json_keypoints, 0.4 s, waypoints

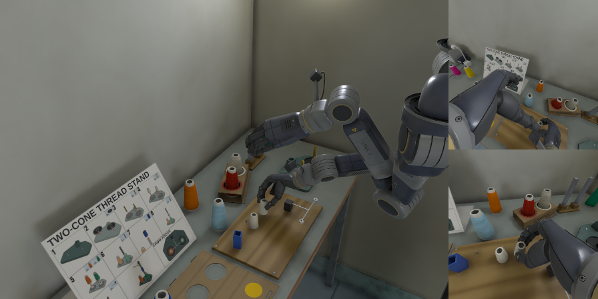R 497 43 62, 28 48 -83, 87 -50 1, 20, tips 15 29 125, 23 63 125, 6 63 125, -10 40 59, -21 40 54. L 452 120 352, 44 -41 -80, -73 -69 -4, 96, tips 15 12 123, 21 -106 124, 4 -106 125, -13 -107 122, -28 -104 102. Base. Camera 78 919 865, 47 -71 -53, -84 -54 -2
{"right": {"points": [463.2, -15.2, 161.2, 479.8, 52.5, 61.5, 514.1, 32.8, 61.7], "thumb": [15.4, 28.8, 124.5], "index": [23.3, 63.3, 125.0], "middle": [5.7, 63.5, 125.2], "ring": [-9.8, 40.4, 59.4], "little": [-21.1, 39.9, 53.5]}, "left": {"points": [399.8, 169.5, 448.0, 410.1, 80.0, 349.8, 494.4, 159.5, 354.6], "thumb": [15.0, 12.0, 123.1], "index": [21.1, -105.7, 124.2], "middle": [4.0, -106.2, 125.3], "ring": [-12.6, -106.9, 121.5], "little": [-28.2, -104.4, 102.2]}, "base": [0.0, 0.0, 0.000]}

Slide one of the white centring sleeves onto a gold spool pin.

{"right": {"points": [453.8, -46.0, 190.9, 484.9, 13.6, 90.7, 504.5, -1.4, 90.9], "thumb": [16.1, 41.8, 120.5], "index": [22.8, 59.0, 124.3], "middle": [5.6, 57.3, 122.8], "ring": [-9.8, 41.4, 56.4], "little": [-21.1, 40.9, 51.5]}, "left": {"points": [399.7, 169.3, 448.1, 410.0, 79.8, 349.8, 494.3, 159.3, 354.6]}, "base": [-0.2, 0.1, 0.000]}
